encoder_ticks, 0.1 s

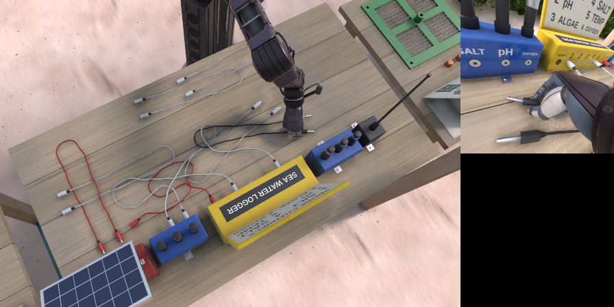R joints -64 136 12 124 -149 65 6, 442 -324 13, 37 10 -92, 28 -96 0, 7, tips 12 24 104, 13 51 105, 5 37 62, -9 34 55, -18 33 50. Torso joints 636. Base. Camera 416 -901 1231, -11 30 -95, 86 50 6
1315,3598,2190,3453,351,2789,2121,7,12,24,104,13,51,105,5,37,62,-9,34,55,-18,33,50,636,0,0,2048

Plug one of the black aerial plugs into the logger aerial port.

1314,3598,2190,3452,351,2789,2121,0,13,28,104,13,46,105,5,37,61,-9,34,55,-18,33,50,636,0,0,2048
